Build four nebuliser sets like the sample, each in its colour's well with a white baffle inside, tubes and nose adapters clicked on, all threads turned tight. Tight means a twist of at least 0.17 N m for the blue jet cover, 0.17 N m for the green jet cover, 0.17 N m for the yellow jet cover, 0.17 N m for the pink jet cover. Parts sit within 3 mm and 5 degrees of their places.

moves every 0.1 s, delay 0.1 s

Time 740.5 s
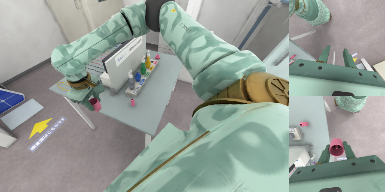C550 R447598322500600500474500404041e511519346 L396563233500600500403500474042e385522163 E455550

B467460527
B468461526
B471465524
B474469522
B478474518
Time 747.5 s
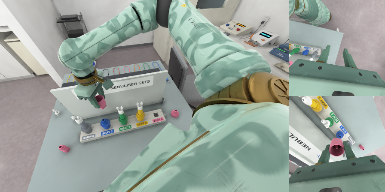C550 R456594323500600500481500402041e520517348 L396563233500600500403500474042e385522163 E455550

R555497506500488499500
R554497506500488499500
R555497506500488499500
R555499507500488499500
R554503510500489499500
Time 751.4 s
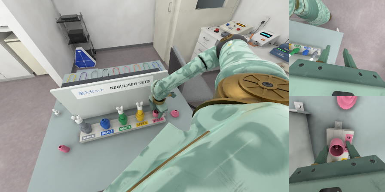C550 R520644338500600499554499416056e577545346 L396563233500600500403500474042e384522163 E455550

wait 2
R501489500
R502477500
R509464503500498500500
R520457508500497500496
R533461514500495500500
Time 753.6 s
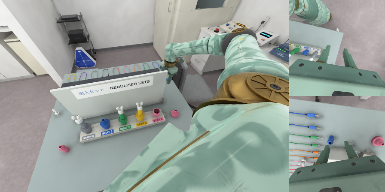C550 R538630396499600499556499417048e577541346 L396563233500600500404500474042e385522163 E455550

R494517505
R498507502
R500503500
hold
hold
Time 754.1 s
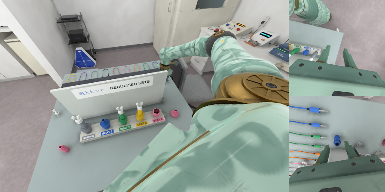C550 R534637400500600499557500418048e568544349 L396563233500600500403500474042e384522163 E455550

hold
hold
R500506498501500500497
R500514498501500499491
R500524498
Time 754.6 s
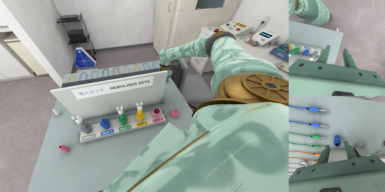C550 R534639399500600500557500418039e568544349 L396563233500600500403500474042e384522163 E455550

R500528500
R500524500
R500516500
R500507500
hold
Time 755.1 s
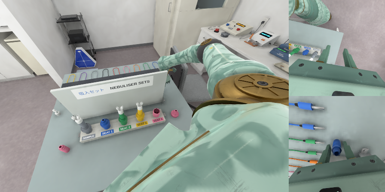C550 R534650399501600500557500418039e563551350 L396563233500600500403500474042e384522163 E455550

hold
R501500499500500500477
hold
hold
R500499500
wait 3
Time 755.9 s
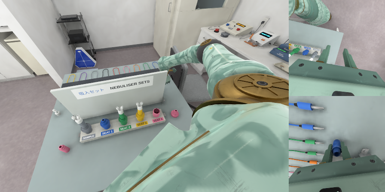C550 R534651399501600500557500418025e563551350 L396563233500600500403500474042e384522163 E455550

R501490499
R504482497500501500500
R514480491500505501500
R526485482500510500500
R535489473500514500500
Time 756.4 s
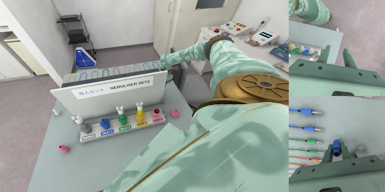C550 R538644397500600501553501415025e568547349 L396563233500600500403500474042e385522163 E455550

R538492465499516500500
R534490458499513501500
R525486453499509500500
R510482450499506500500
R498480449499505500500e530495472
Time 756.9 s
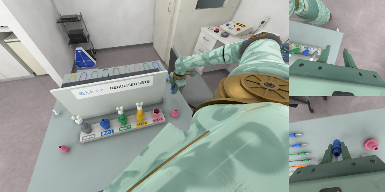C550 R553638377500600501533501406025e592541336 L396563233500600500404500474042e384522163 E455550

R489478450499505500500e523497476
R483478451499506500500e517498481
R476481452498506500500e508499491
R470486453498506500500e499501501
R465491457499506500500
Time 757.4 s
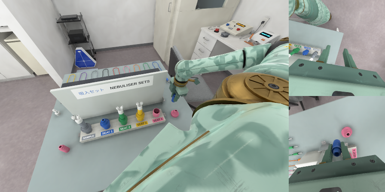C550 R545627352500600501523501403025e603539325 L396563233500600500404500474042e384522163 E455550

R461495460499506500500
R458499461499505500500
R457502463499505500500
R455502465499504500500
R454500467e445507535
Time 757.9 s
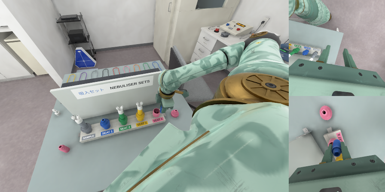C550 R524626332500600500513500401025e591541337 L396563233500600500403500474042e384522163 E455550

R452498469e438506532
R451496473500498500500e434504527
R450494476500496500500e432503520
R448492480500494501500e433500513
R447491483500492501500
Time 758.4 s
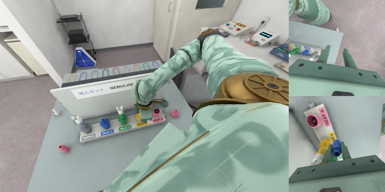C550 R498625318500600501516500401025e559544352 L396563233500600500404500474042e385522163 E455550

R446491486500490500500
R446490491500488500500
R445490495499486500500
R445490502499485501500
R446491507500485501500
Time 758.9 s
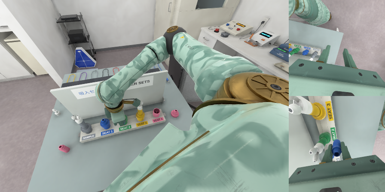C550 R470620313501600500536500407025e527542353 L396563233500600500404500474042e385522163 E455550

R451492512500485501500
R457495515500486501500
R470503512500490502500
R483510508501494502500
R494510504501497501500
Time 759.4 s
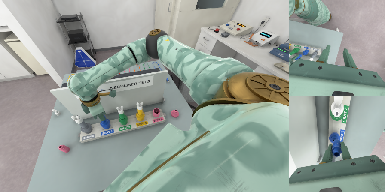C550 R448619319500600500556500417025e512543348 L396563233500600500403500474042e385522163 E455550

R499505502
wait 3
R501500500
hold
hold
R499505502
R498510503
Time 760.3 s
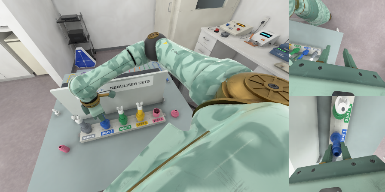C550 R447621320500600500557500418025e511545347 L396563233500600500404500474042e385522163 E455550

R499512502
R500510501
R500506499
hold
hold
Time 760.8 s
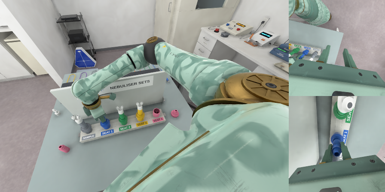C550 R447626320500600500557500418025e510548346 L396563233500600500404500474042e385522163 E455550

hold
R501505500
R501510500
R500513500
R501514500
R501515500
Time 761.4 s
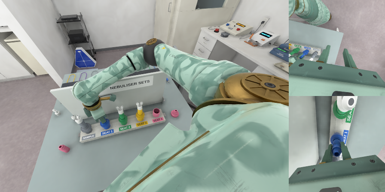C550 R446628321499600500557501418025e509549346 L396563233500600500403500474042e384522163 E455550

R501514501
R501510501500500499500
R502506501
R502502501
R502498501
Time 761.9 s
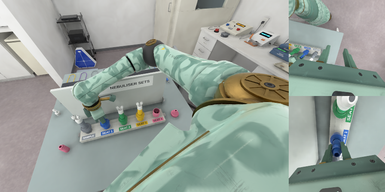C550 R446628320500600500557500418025e509550346 L396563233500600500403500474042e384522163 E455550

R502496501
hold
R501497501
hold
hold
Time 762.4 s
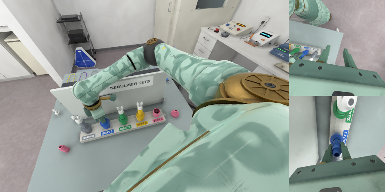C550 R447627320499600500557500418025e510549346 L396563233500600500404500474042e385522163 E455550

hold
hold
R501501500
R501502500
R501503500
R501502500501500499515
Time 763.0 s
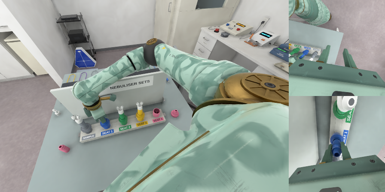C550 R447628320500600500557500418025e510549346 L396563233500600500403500474042e385522163 E455550

hold
R500499500500500500500
hold
hold
R501500499
hold
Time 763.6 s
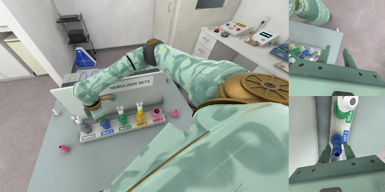C550 R447628320500600500557500418040e510549346 L396563233500600500403500474042e385522163 E455550

hold
hold
R500492500
R500482500
R500468500
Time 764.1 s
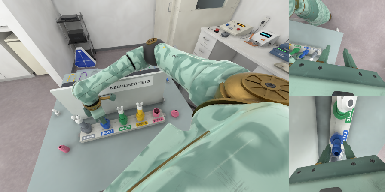C550 R447626320500600500557500418040e510549346 L396563233500600500403500474042e385522163 E455550

R503459499500501500500
R510456497500504500500
R518460495500508499500
R529471492500512499500
R537482490500515499500
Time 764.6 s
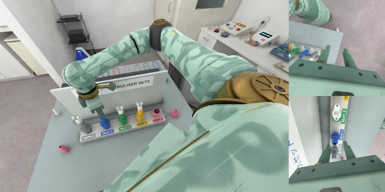C550 R452606319500600501551501414040e514536349 L396563233500600500403500474042e385522163 E455550

R540488489499517500500
R539490489499516500500
R531492492499513499500
R521495494500509499500
R510498497
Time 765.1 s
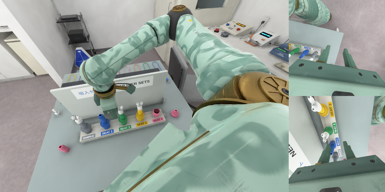C550 R469601314500600500527500404040e527528352 L396563233500600500404500474042e384522163 E455550

hold
hold
hold
B500500498
B500500492
B500500482
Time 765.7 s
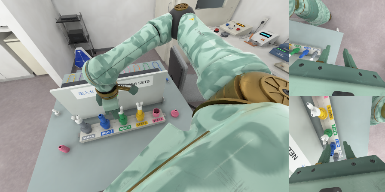C550 R471600313500600500525500403040e528527353 L396563233500600500403500474042e385522163 E455550

B501500472
B501499462
B501499454
B501499446
B501500439
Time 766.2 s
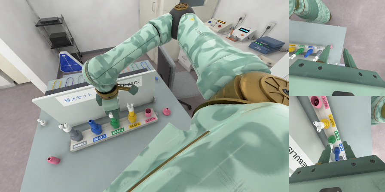C550 R471600313500600500525500403040e526527353 L396563233500600500403500474042e386522160 E455550

B501500432
B501499426
B501499422
B501499419
B501499417
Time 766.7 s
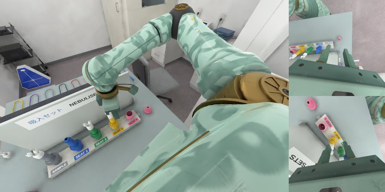C550 R471600313500600500525500403040e525527353 L396563233500600500403500474042e386522159 E455550

B502499415
B502499415
B501499416
B501499419
B501499422
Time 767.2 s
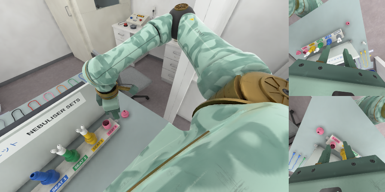C550 R471600313500600500525500403040e525527353 L396563233500600500403500474042e387522159 E455550

B501499427
B501499432
B501499439
B501500446
B501500455
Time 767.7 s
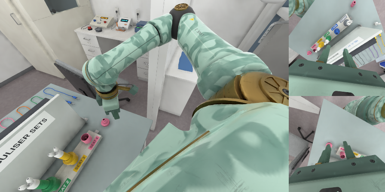C550 R471600313500600500525500403040e526527353 L396563233500600500403500474042e386522160 E455550

B501500463
B501499473
B500500483
B500500492
hold
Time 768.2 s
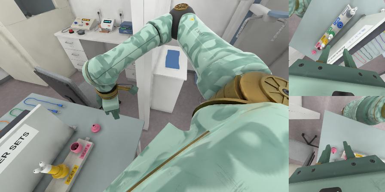C550 R471600313500600500525500403040e528527352 L396563233500600500403500474042e385522162 E455550

hold
hold
hold
hold
hold
E506500
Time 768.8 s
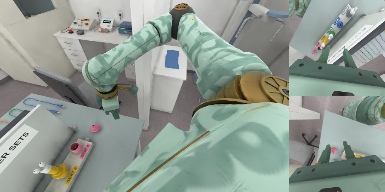C550 R471600313500600500525500403040e528527353 L396563233500600500404500474042e385522163 E455550

E525502
E555504
E590507
E620509
E641511
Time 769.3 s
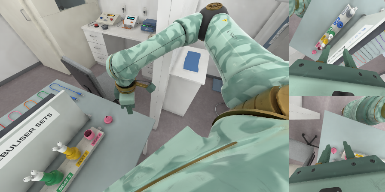C551 R491600318500600500502500400040e556527343 L399562258500600500400500497042e371522192 E469551

E649511
E645511
E628510
E600508
E564505
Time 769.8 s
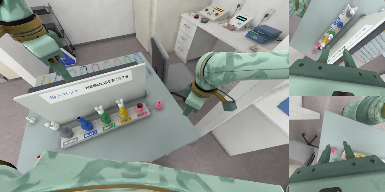C554 R550599303500600500434500424040e615526278 L441562320500600500424500565042e377521289 E511554

hold
hold
hold
hold
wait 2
L498492501
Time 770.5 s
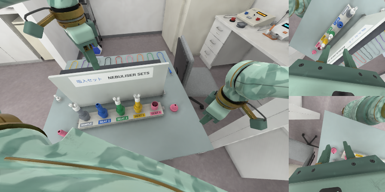C555 R560599294500600500423500436040e620526259 L456561328500600500435500576042e387521309 E520555

L493485503
L482490509501501498500
L469501515502502497500
L459511521503503497500
L454516524503503497497
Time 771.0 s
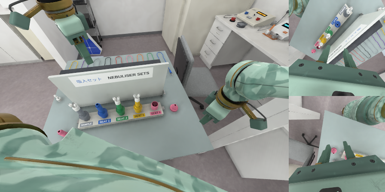C555 R560599294500600500423500436040e620526259 L449558332503600501437501577042e383523305 E520555

L453517525504503497500
L453518525504503496500
L453518524504504496500
L452518525504504497500
L453518525503503497500
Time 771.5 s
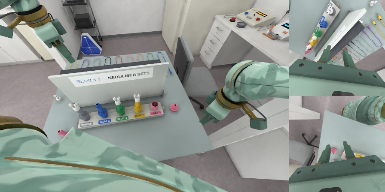C555 R560599294500600500423500436040e620526259 L425567345510599506441501581039e373532290 E520555

L453518525503503496497
L454518525504503496500
L454518525504503496500
L455521524503503497500
L458526523503503497500
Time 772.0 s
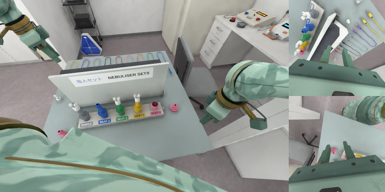C555 R560599294500600500423500436040e620526259 L401577358518598510446501584036e370535284 E520555

L469537517503502498500
L481546511
L492553506
L498556503501500500500
L501557501
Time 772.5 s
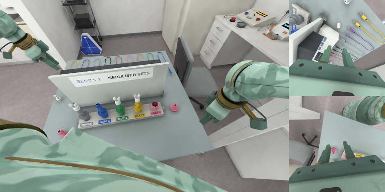C555 R560599294500600500423500436040e620526259 L387597366522597512449501586036e371536287 E520555

L501556501
L502556500
L502554500e510506519
L501544501e512505520
L501531502e510506515
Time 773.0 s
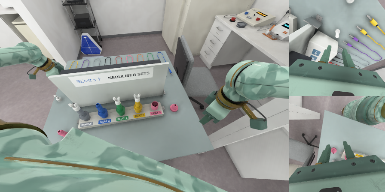C555 R560599294500600500423500436040e620526259 L387626365523597512449501586036e375539295 E520555

L501519500
L501508499
hold
hold
hold
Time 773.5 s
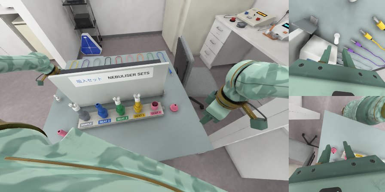C555 R560599294500600500423500436040e620526259 L387635366523597513449500586036e378541299 E520555

L500500500
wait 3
L499508496501499500495
L498516493501499500491
L498519494
L499517497
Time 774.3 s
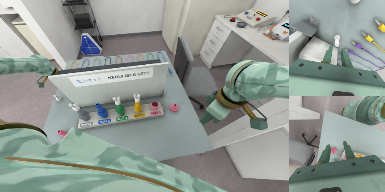C555 R560599294500600500423500436040e620526259 L386638364522597514448500586027e378542299 E520555

L500511499
hold
hold
L500499500500499500485
hold
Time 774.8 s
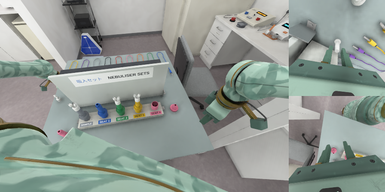C555 R560599294500600500423500436040e620526259 L386643364522596514448500586027e380544301 E520555

hold
hold
L500500499500500500497
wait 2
L499489500
L499476500500501500500
L500459501500502500500
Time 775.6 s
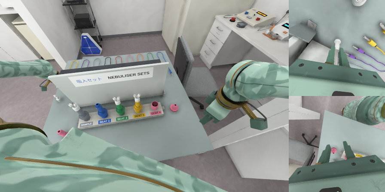C555 R560599294500600500423500436040e620526258 L386642363522597514448500585014e379543300 E520555

L501448502500503501500
L500442503499504501500
L500442504498505502500
L499443503497505505500
L501445502495505508500
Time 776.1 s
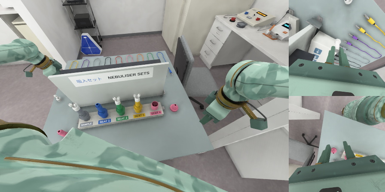C555 R560599294500600500423500436040e620526259 L386616365521597512453499588014e373538291 E520555

L511448502495505508500
L524450503496505506500
L534453503498504504500
L540456503499503501500
L544459502500503499500
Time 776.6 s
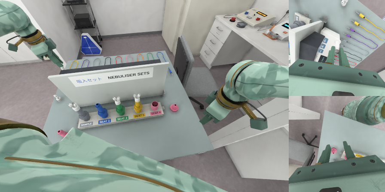C555 R560599294500600500423500436040e620526259 L394590367511599505460499592014e374534293 E520555

L547463500500503498500
L550470495500504498500e509490512
L553476489500505498500e508489510
Re500499501 L555483484501505497500e506491508
L555490480501505497500
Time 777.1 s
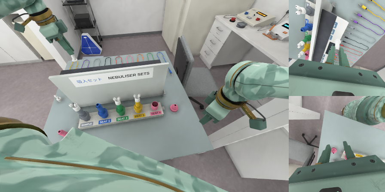C555 R560600295500600500423500436040e620526259 L419573365513599505466499594014e378531299 E520555

L555494478500505497500
L555494477500505496500
L555495476500505496500
L556495475501505496500
L556499477500504497500
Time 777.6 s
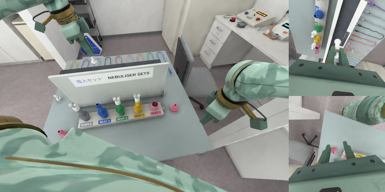C555 R560599294500600500423500436040e620525259 L447569354518598506474499597014e383527305 E520555

L556503479500502497500e522489521
L556510481500499497500
L554516482501496497500
L552524485500493497500
L550529488500490498500
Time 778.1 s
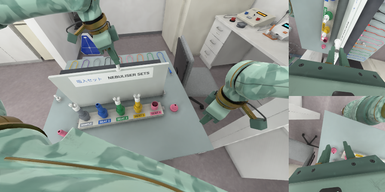C555 R560599294500600500423500436040e620526259 L475572344522597507475499597014e395522316 E520555

L547534490500489498500
L545538490501490498500
L541542491501491498500
L538545492500492499500
L534548493500494499500
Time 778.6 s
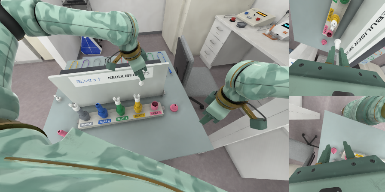C555 R560599294500600500423500436040e620526259 L498589338523597511458499591014e415526328 E520555

L530551493500495499500
L528551493500495499500
L526550493500495500500
L519543495
L511533497501499499500
